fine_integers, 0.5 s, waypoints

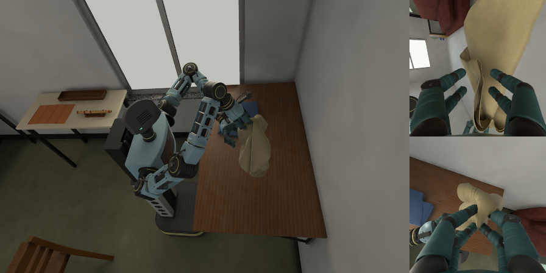R 521 -11 561, 53 0 -85, 28 -95 17, 0, tips 20 -5 131, 19 11 132, -19 8 132, -19 -7 132. L 480 31 367, 51 -86 -7, 86 52 -1, 40, tips 19 28 131, 19 -28 131, -19 -28 131, -19 28 131. Base. Camera 499 -617 1326, -16 57 -81, 99 9 -13
52056,-1125,56063,28961,4867,8278,0,1963,-479,13129,1857,1135,13224,-1857,831,13183,-1857,-727,13225,48045,3073,36738,8315,14846,-7875,4022,1857,2844,13075,1857,-2798,13115,-1857,-2799,13114,-1857,2808,13111,0,0,0

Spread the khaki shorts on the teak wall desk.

52050,-1117,56082,28933,4885,8311,26,1853,2006,11501,1857,-2649,10638,-1857,-2737,10605,-1857,2942,10541,49506,191,36738,8298,14851,-7859,3989,1857,2848,13121,1857,-2764,13147,-1857,-2764,13146,-1857,2775,13143,3,-21,-1
